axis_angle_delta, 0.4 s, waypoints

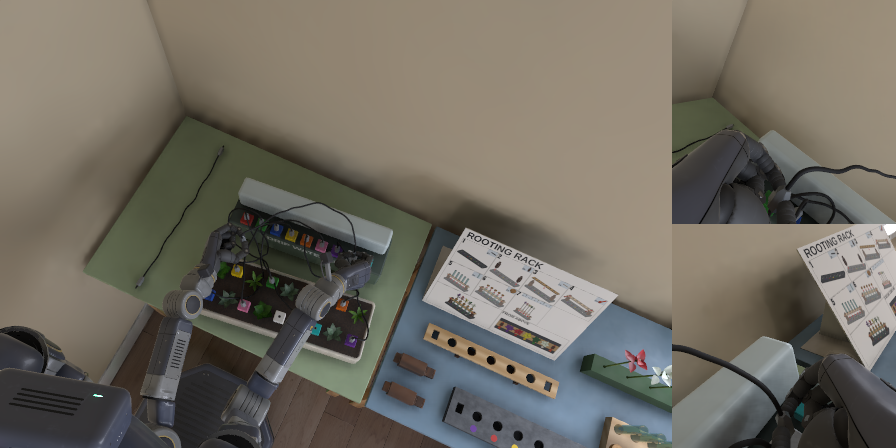R 651 -246 152, 68 31 -67, 42 -91 1, 3, tips 17 33 107, 18 57 109, 7 45 63, -11 43 55, -22 42 51. L 538 14 243, 69 -59 -42, -65 -76 0, 2, tips 18 -35 106, 18 -58 107, 6 -45 63, -10 -43 56, -22 -42 50. Base. Camera 200 -272 1477, 36 7 -93, 40 -91 8

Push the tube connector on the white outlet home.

right position: 0.5 0.2 -1.2; rotation: -0.16 -0.89 -0.42 0.1; gripper: 0.0; thumb: 0.1 0.9 -0.4; index: 0.2 -1.0 -0.5; middle: 0.0 0.0 0.0; ring: 0.0 0.0 0.0; little: 0.1 -0.1 0.0
left position: 0.0 0.0 0.0; gripper: 0.0; thumb: 0.2 -0.6 -0.3; index: 0.1 0.7 -0.4; middle: 0.0 0.1 0.0; ring: 0.0 0.0 -0.1; little: 0.0 0.0 0.0
base: 0.0 0.0 0.0
